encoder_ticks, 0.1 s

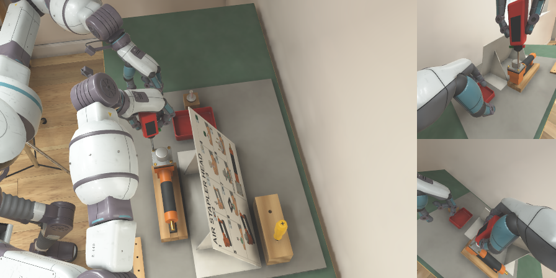R joints 149 22 -74 120 84 -90 76, 539 142 313, -1 2 -100, 91 42 0, 35, tips 22 29 153, 29 85 154, 5 85 154. L joints -8 78 69 140 96 -63 32, 505 312 190, 7 -33 -94, -95 27 -17, 37, tips 22 -19 153, 22 -97 154, 8 -54 93. Torso joints 272. Base. Camera 713 -569 1465, -1 50 -87, 100 4 2
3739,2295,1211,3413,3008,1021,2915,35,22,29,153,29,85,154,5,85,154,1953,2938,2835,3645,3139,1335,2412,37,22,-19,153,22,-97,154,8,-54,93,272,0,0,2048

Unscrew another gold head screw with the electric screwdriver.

3734,2295,1205,3417,3002,1024,2917,21,25,65,140,29,59,146,6,73,149,1953,2940,2834,3643,3139,1336,2411,37,22,-18,153,21,-97,154,9,-55,93,272,0,0,2048
